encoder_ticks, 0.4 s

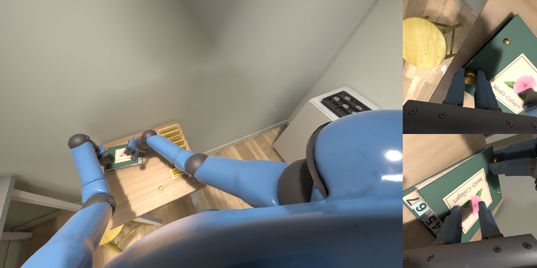R joints -31 37 43 37 -47 34, 606 218 849, 25 67 -70, 24 66 71, 31. L joints 14 29 67 0 -96 -170, 589 347 841, 0 0 -100, 41 -91 0, 21. Torso joints 706. Base. Camera 94 -25 1620, 52 -20 -83, -36 -93 0
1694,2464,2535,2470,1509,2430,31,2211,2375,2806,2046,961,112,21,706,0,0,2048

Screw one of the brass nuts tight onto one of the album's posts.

1693,2473,2502,2476,1522,2419,32,2213,2378,2804,2047,960,463,31,706,0,0,2048
